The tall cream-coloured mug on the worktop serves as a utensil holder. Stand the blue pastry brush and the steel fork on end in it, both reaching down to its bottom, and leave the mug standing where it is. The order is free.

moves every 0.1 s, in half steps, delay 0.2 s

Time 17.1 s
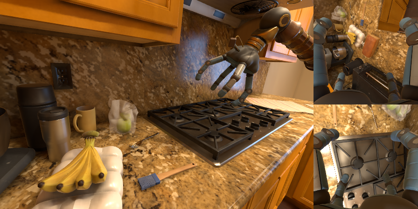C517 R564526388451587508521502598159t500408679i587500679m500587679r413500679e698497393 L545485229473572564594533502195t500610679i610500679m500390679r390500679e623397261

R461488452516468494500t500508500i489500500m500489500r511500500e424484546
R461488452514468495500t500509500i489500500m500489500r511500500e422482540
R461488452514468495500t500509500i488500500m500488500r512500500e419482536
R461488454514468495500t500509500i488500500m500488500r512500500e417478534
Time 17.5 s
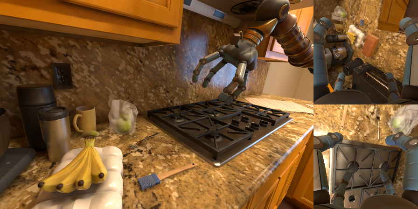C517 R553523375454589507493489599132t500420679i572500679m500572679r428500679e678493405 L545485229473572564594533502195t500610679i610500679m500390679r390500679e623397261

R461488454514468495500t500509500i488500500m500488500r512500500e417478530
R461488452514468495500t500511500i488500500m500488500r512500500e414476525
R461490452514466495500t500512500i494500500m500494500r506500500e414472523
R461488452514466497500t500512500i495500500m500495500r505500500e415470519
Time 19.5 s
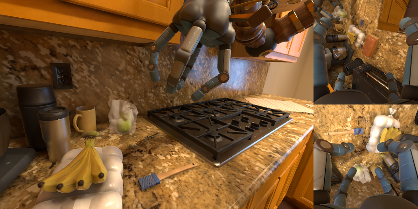C517 R514514331466594501411467530083t500449679i551500679m500551679r449500679e608478403 L545485229473572564594533502195t500610679i610500679m500390679r390500679e623397261

hold
R502500500 L504500498
R502506500e496508498 L504506500e498512496
R504516500e496520498 L504518500e498524496
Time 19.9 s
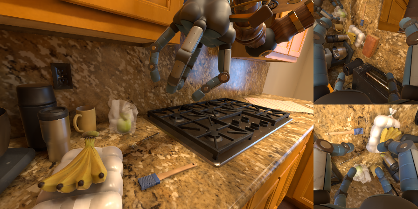C517 R514515331466594501411467530083t500449679i551500679m500551679r449500679e608478403 L545485229473572564594533502195t500610679i610500679m500390679r390500679e623397261

R504528500e496532498 L504530500e498538496
R504540500e498540498 L504540500e498546496
R504550500e500546496 L504550500e497552494
R502548500e500544496 L504548500e497550494
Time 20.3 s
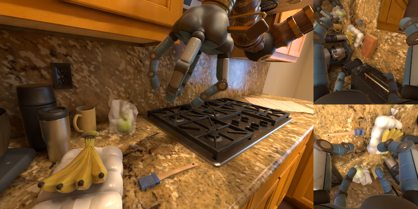C517 R514522331466594501411467530083t500449679i551500679m500551679r449500679e608485403 L545492229474572564594533501195t500610679i610500679m500390679r390500679e623404261

R504540500e498540498 L504540498e498546496
R504536500e496538498 L504536498e498544496
R504536500e496540498 L504536500e498544496
R504536500e496540498 L504536500e498544496
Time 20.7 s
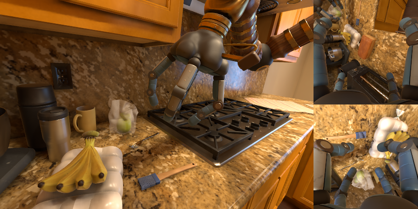C517 R514532331466594501411467530083t500449679i551500679m500551679r449500679e609494403 L545502229474572564594533501195t500610679i610500679m500390679r390500679e623414261

R504536500e496540498 L504538500e498544496
R504538500e496540498 L504540500e498546496
R504540498e496540498 L504540500e498546496
R504538498e496540498 L504536500e498544496
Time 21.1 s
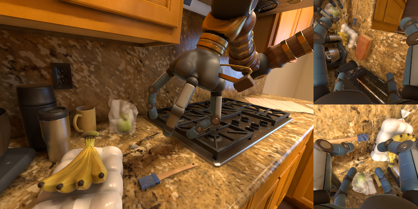C517 R514541331466594501411467530083t500449679i551500679m500551679r449500679e609503403 L545511229473572564594533502195t500610679i610500679m500390679r390500679e623423261

R502536500e496540498 L504536500e498544496
R502534500e496540498 L504536500e498544496
R504528500e494536499 L504528500e500540498
R504514500e494524501 L504514500e500526498
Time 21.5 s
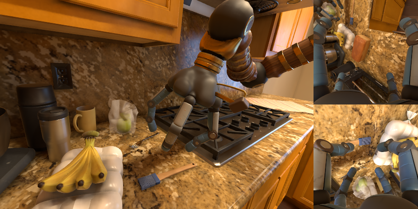C517 R514550331466594501411467530083t500449679i551500679m500551679r449500679e608512403 L545520229473572564594533502195t500610679i610500679m500390679r390500679e623432261

L504504500
hold
hold
hold
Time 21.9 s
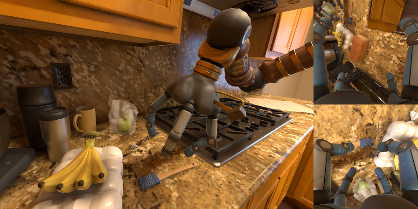C517 R514552331466594501411467530083t500449679i551500679m500551679r449500679e608515403 L545522229473572564594534502195t500610679i610500679m500390679r390500679e623434261

hold
R492516499499500492500
R480534500498500484500
R468548501500500478500
R462556502499500474500
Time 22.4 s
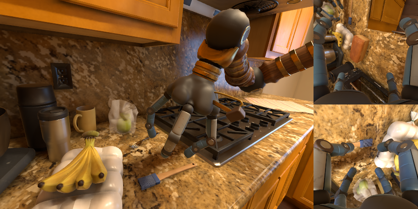C517 R513555331470595500409471530083t500449679i551500679m500551679r449500679e605515401 L545522229473572564594533502195t500610679i610500679m500390679r390500679e623435261

R460560502499500470500
R462560502499500472500
R470558501500500480500
R482554500499500488500
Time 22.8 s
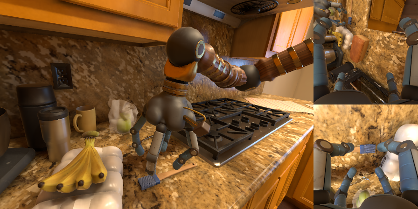C517 R504568332492600500405492531083t500449679i551500679m500551679r449500679e592512392 L545522229473572564594533502195t500610679i610500679m500390679r390500679e623435261

R496546500500500496500
R502534502
R504518500
hold
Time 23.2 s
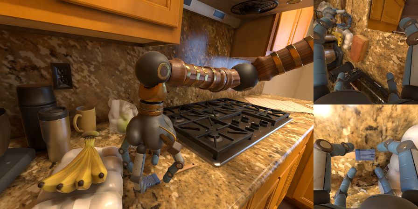C517 R501580332501600500405501530083t500449679i551500679m500551679r449500679e589513388 L545522229473572564594533502195t500610679i610500679m500390679r390500679e623434262

hold
hold
hold
hold
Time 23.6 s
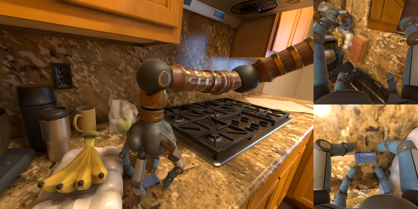C517 R501582332500600500405500530083t500449679i551500679m500551679r449500679e589513388 L545522229473572564594533502195t500610679i610500679m500390679r390500679e623434261

R504496500
R506494499
hold
R504496500
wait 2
R504500500
R504502500
R502506500
